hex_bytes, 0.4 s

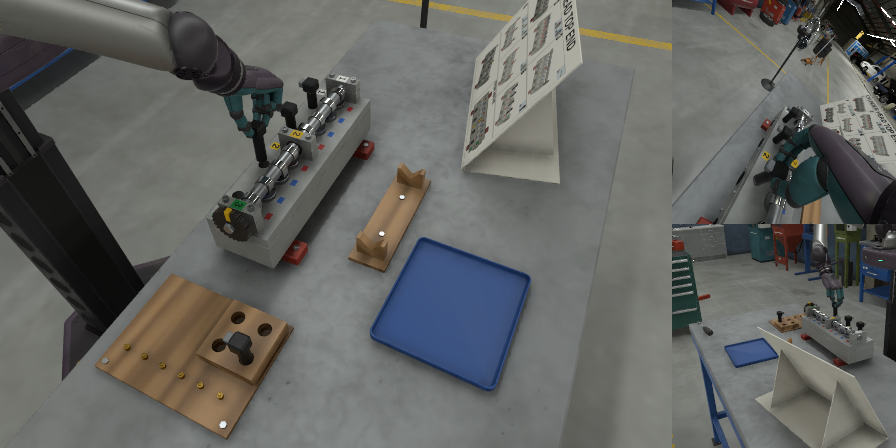R -164 516 665, 0 100 0, 45 0 89, 20, tips 15 28 124, 24 64 125, 7 64 125, -10 43 56, -22 42 51. Base. Camera 1568, -4 76 65, 100 5 0

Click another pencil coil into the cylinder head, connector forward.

7F57FC8617EA7E87E3F05800800800800800800800800800800800800800800800800800800
